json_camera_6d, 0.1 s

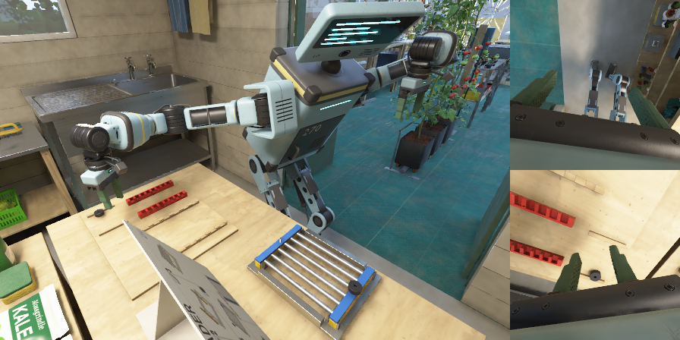R -435 92 821, 3 85 52, -19 51 -83, 44. L 548 -208 954, 2 86 51, -81 32 -50, 110. Base. Camera 597, -2 -86 -51
{"right": {"position": [-0.435, 0.092, 0.821], "rotation": [0.980, 0.078, -0.181, -0.195, 0.515, -0.835], "gripper": 0.044}, "left": {"position": [0.548, -0.208, 0.954], "rotation": [0.591, 0.404, -0.698, -0.806, 0.320, -0.497], "gripper": 0.110}, "base": [0.000, 0.000, 0.000]}

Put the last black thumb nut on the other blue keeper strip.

{"right": {"position": [-0.479, 0.089, 0.840], "rotation": [0.992, 0.051, -0.118, -0.127, 0.516, -0.847], "gripper": 0.044}, "left": {"position": [0.548, -0.208, 0.954], "rotation": [0.591, 0.404, -0.698, -0.806, 0.321, -0.497], "gripper": 0.110}, "base": [0.000, 0.000, 0.000]}
